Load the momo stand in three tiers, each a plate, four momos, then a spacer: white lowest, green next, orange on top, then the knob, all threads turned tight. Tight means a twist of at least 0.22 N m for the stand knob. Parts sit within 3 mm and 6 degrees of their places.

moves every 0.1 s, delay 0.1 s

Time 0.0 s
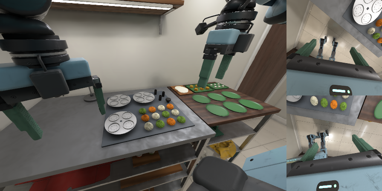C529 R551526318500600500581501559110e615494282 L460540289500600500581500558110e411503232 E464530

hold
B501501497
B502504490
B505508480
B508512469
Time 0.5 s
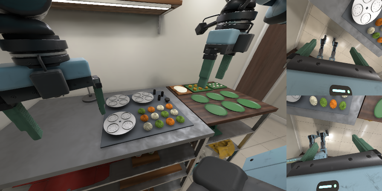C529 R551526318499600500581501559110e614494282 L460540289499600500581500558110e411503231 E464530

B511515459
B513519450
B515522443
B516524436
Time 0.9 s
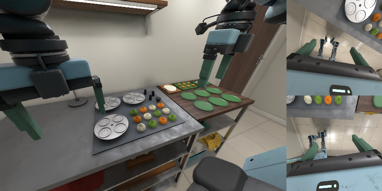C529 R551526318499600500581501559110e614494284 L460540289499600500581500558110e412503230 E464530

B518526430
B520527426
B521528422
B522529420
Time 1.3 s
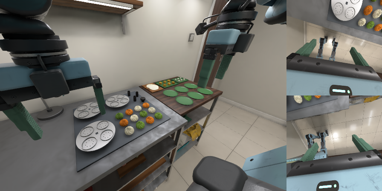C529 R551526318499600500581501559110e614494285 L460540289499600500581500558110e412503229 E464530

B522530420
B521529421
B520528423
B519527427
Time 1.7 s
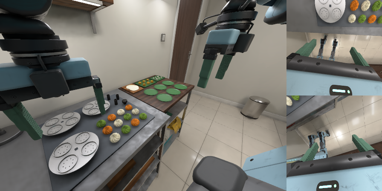C529 R551526318499600500581501559110e615494285 L460540289500600500581500558110e413503229 E464530

B518526431
B517523437
B515520445
B512517453
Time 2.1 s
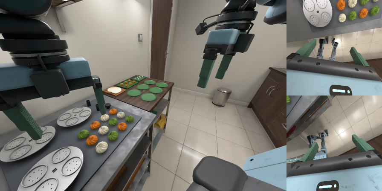C529 R551526318499600500581501559110e615494284 L460540289500600500581500558110e412503230 E464530

B510515462
B507511471
B504507481
B502503491
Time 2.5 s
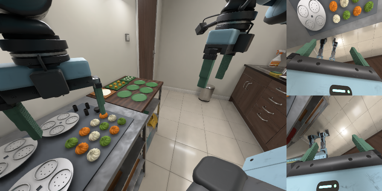C529 R551526318500600500581501559110e615494283 L460540289500600500581500558110e412503231 E464530

hold
hold
hold
hold
L500501500
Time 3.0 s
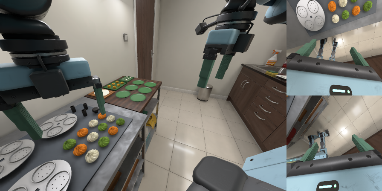C529 R551526318500600500581501559110e615494282 L460540289500600500581500558110e411503232 E464530

R500501500e501498501 Le499499500
Re502495501 Le498496500
R500501500e503493502 Le498493500
Re504491502 Le498491500
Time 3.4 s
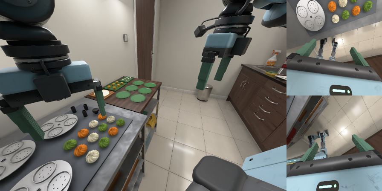C529 R551528319500600500581500559110e615496282 L459543290500600500581500558110e411505233 E464530

Re505489503 Le497490499
Re505488503 Le497489499
Re504489502 Le498489499
Re504490502 Le499490500
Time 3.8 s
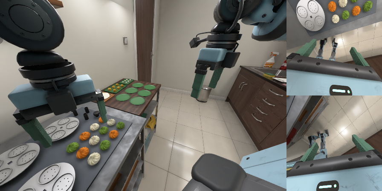C529 R549536321500600500581500558110e616499285 L458551292500600500581500558110e408508234 E464530

R500499499e503491502 L500500500e499492500
Re502493501 L500499501e499494500
Le500496500
hold
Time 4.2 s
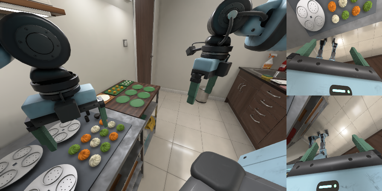C529 R548542322500600500581500558110e616501287 L457556293500600500581500558110e407510235 E464530

hold
hold
E507500
E527501
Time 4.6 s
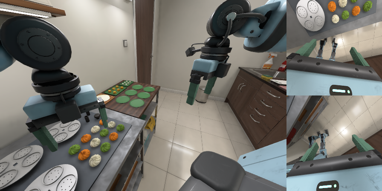C529 R548542322500600500581500558110e616501287 L457557293500600500581500558110e407510236 E464530

E558502
E591503
E620504
E638504
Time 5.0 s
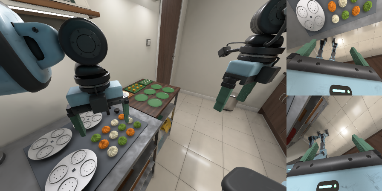C530 R571542306500600500594500535110e628500255 L476556302500600500594500535110e412510259 E479530

E646504
E642504
E627504
E601503
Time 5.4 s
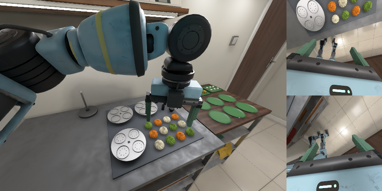C531 R604541249500600500597500475110e620500175 L523556301500600500597500475110e446509303 E514531

E567502
hold
hold
hold
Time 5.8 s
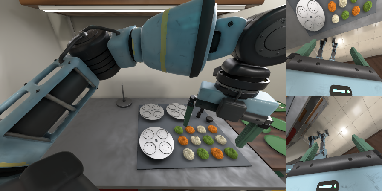C531 R606541218500600500585500448110e600500142 L543556291500600500585500448110e471509314 E531532

hold
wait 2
L499500501500500500460
L495501507501499500460
L489502515502498499460
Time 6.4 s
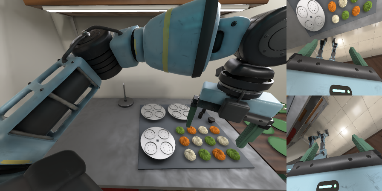C531 R606541217500600500585500447110e599500141 L543556291500600501585500447096e471509315 E532532

L480503527503497498461
L473504538504496497500
L469505543505496497500
L468505544505496497500e458504512
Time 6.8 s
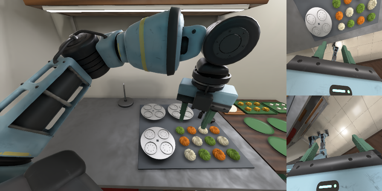C531 R606541217500600500585501447110e599500141 L534557304503600506587500452050e461511320 E532532

L468505544505495498500
L468505545506495498500
L468505545506495498500
L467505545506495498500e462509504
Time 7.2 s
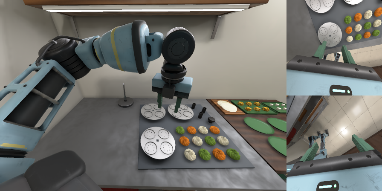C531 R605541217500600500585501447110e599500141 L520559323506599514591500458050e443514325 E532532

L467505545506495498500e463509502
L468505544506496498500e466508500
L468505545505496498500
L467504545506495498500
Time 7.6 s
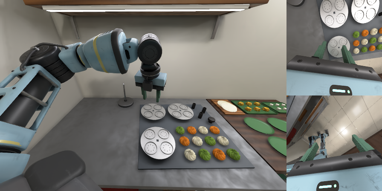C531 R605541217500600500585501447110e599500141 L506562343508597523593500464050e427518326 E532532

L467505544506495498500
L467505545506495498500
L467505545506495498500e477510496
L467505544506495498500e479507495
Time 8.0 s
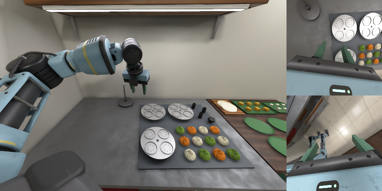C531 R606541217500600500585501447110e599500141 L492564362510595531596500471050e414524325 E532532

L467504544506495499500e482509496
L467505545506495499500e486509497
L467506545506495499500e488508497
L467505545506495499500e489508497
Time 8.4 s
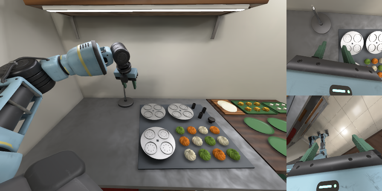C531 R605541217500600500585501447110e599500141 L477566382509591540597500478050e406527324 E532532

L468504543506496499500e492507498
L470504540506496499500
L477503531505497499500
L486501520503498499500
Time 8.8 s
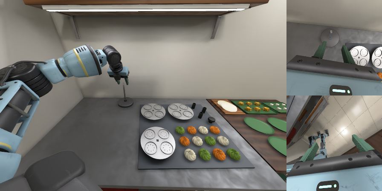C531 R605541217500600500585500447110e599500141 L464568400508588548599500484050e403531323 E532532

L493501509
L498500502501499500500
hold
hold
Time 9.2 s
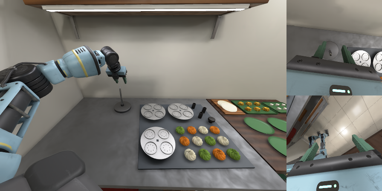C531 R605541217500600500585500447110e599500141 L461568403507587550599500485050e403532323 E532532

hold
hold
L501493500
L503487497499501500500
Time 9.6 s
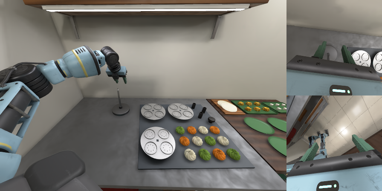C531 R605541217500600500585500447110e599500141 L461568403507586550599500485050e403532323 E532532

L512488487497502501500
L522494477495504501500
L530501468494506501500e508492502
L533508463492506502518
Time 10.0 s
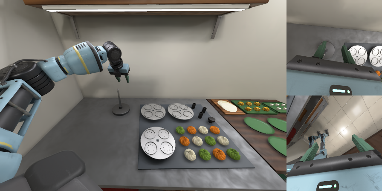C531 R605541217500600500585500447110e599500141 L468564396509589545598500481050e405530323 E532532

L534513462492506502500
L534517463492507502500
L533519464492507502500
L533521463492506502500e518499506
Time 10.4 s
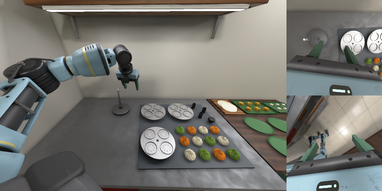C531 R605541217500600500585500447110e599500141 L483570380510594533596500471068e409529325 E532532

L533522464493506502500e519500506
L533521464493506502500e521500506
L532522464493506503500
L532522464493506503500
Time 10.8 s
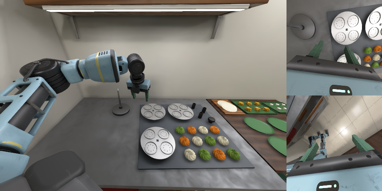C531 R605541217500600500585500447110e599500141 L497579364509597522593500463068e418529328 E532532

L532521464492506503500
L532521464493506503500
L532522464493506503500e533505504
L532522464493506503500e533503502
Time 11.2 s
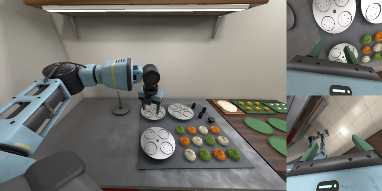C531 R605541217500600500585500447110e599500141 L511589348505599511589501455068e430531330 E532532

L530520466493506503500
L528518468494506503500
L522514476496504502500
L514509485497503501500
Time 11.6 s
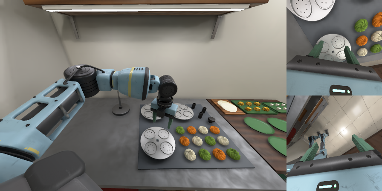C531 R605541217500600500585500447110e599500141 L523597334501600502585500447068e445534331 E532532

L506504493
hold
L500500500
hold
L500501500
L499505500
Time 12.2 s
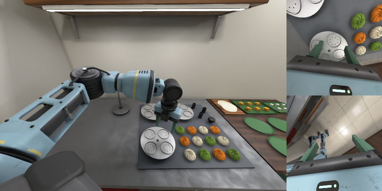C531 R605541217500600500585500447110e599500141 L526599331500600500584500446068e449535330 E532532

L499511499500500501500
L499518499
L499522499
L499519500e501505500
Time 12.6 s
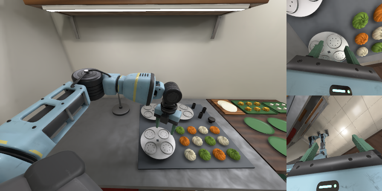C531 R605541217500600500585500447110e599500141 L525603330499600500584501446068e449538331 E532532

L500512500e501502500
L501507500
L500506499
hold
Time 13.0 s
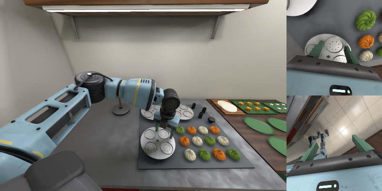C531 R605541217499600500585501447110e599500141 L525610330499600500584501446068e450540331 E532532

hold
hold
L500500500501500500460
L499500500501500500460
L499500500500500500460
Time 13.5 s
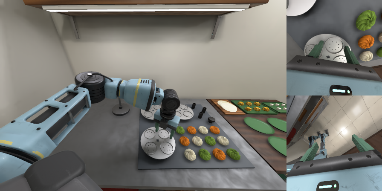C531 R605541217500600500585500447110e599500141 L525610330499600500584501446063e450540331 E532532

L500500500500500500490
L500500500500500500490
L500500500500500500490
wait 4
L500494500
L500487500
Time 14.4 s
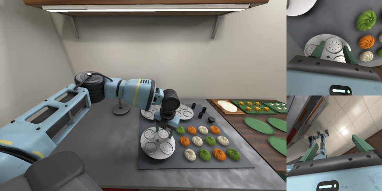C531 R605541217500600500585500447110e599500141 L525610330499600501584501446060e450540331 E532532

L500479500
L500474500
L500476500
L500483499
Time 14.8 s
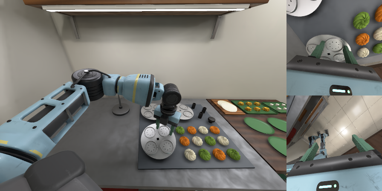C531 R605541217500600500585500447110e599500141 L525602330500600501584501446060e449537331 E532532

L500493500499500500460
L500498500500500500460
L500500500500500500460
L500500500500500500469
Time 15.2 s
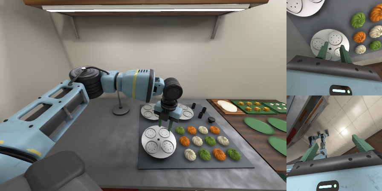C531 R605541217500600500585500447110e599500141 L525598330500600500584500446030e449535330 E532532

hold
hold
L502503502500500500540
L504505505500500500540
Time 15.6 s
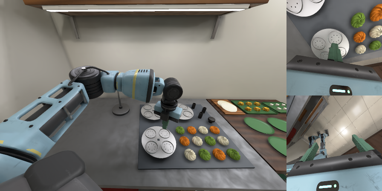C531 R605541217500600500585500447110e599500141 L525598330500600500584500446000e449535330 E532532

L506506506500501500540
L506505505500501500540
L503503503500500500536
hold
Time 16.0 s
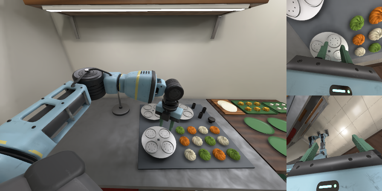C531 R605541217500600500585500447110e599500141 L527600332500600500584500445046e451536330 E532532

hold
hold
L500508500
L500517500
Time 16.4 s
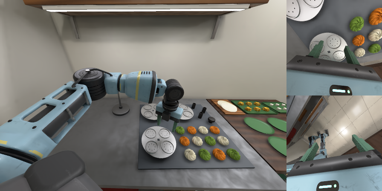C531 R605541217500600500585500447110e599500141 L527600333500600500584500445068e451536330 E532532

L500521500
L501520500
L500515500
L500508500
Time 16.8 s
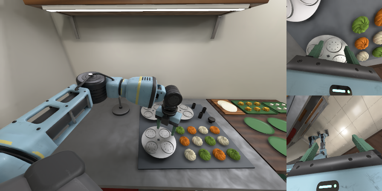C531 R605541217500600500585500447110e599500141 L527608333500600500584501445068e452541331 E532532

hold
hold
L500500500500500500460
L500500500500500500460
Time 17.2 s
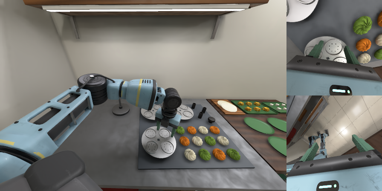C531 R605541217500600500585500447110e599500141 L527610333500600500584500445068e452542331 E532532

L500500500500500500460
L500500500500500500490
L500500500500500500490
L500500500500500500490
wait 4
L500498500
L500495500
L500489500
